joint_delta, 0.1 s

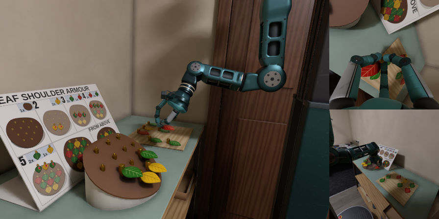R joints -8 -13 113 33 -83 53, 409 98 135, 62 4 -79, 45 -84 31, 8, tips 0 -15 152, 5 3 151, -13 7 152. Torso joints 816. Base. Camera 99 794 356, 38 -90 -22, -92 -40 5

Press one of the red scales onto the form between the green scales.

R362514497455565622492t500517491i484490489m519486487 B500500500
